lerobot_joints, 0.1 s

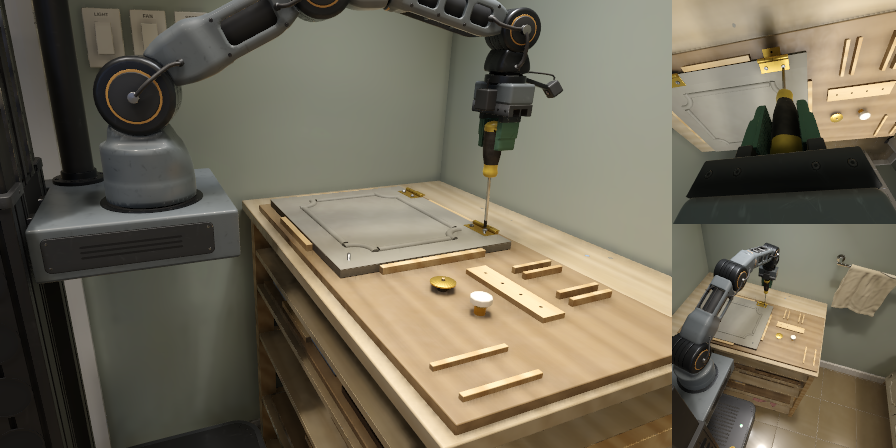R joints 10 53 52 0 75 -13, 653 -108 210, -2 0 -100, 4 -100 -1, 32. Torso joints 531. Base. Camera 50 -822 362, 36 87 -33, 93 -37 1
{"j1.pos": 10.4, "j2.pos": 53.3, "j3.pos": 52.3, "j4.pos": 0.1, "j5.pos": 75.4, "j6.pos": -12.8, "grip.pos": 34, "t1.pos": 531.0, "forward.pos": 0.0, "left.pos": 0.0, "turn_left.pos": 0.0}

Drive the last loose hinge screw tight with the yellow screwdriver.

{"j1.pos": 10.3, "j2.pos": 53.3, "j3.pos": 52.3, "j4.pos": -0.2, "j5.pos": 75.1, "j6.pos": -41.6, "grip.pos": 1, "t1.pos": 531.0, "forward.pos": 0.0, "left.pos": 0.0, "turn_left.pos": 0.0}
